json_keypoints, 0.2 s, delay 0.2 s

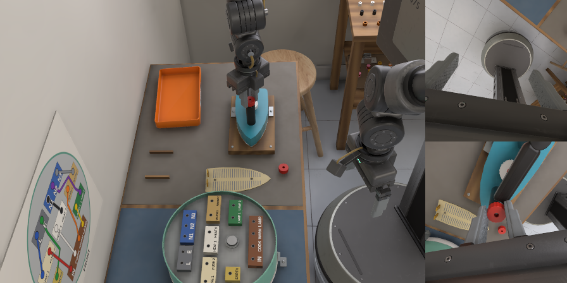R 456 -232 923, 1 -1 -100, -92 -38 0, 26. L 348 200 1052, 0 0 -100, 0 -100 0, 110. Base. Camera 712 675 1930, -9 -62 -78, -96 27 -10
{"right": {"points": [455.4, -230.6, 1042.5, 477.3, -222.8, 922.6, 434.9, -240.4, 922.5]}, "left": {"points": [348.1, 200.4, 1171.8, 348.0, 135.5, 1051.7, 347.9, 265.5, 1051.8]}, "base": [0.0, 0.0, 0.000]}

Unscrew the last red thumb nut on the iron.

{"right": {"points": [452.9, -228.9, 1042.4, 456.3, -213.7, 922.4, 449.8, -244.9, 922.5]}, "left": {"points": [347.4, 201.6, 1172.0, 347.3, 136.5, 1052.1, 347.3, 266.5, 1052.0]}}
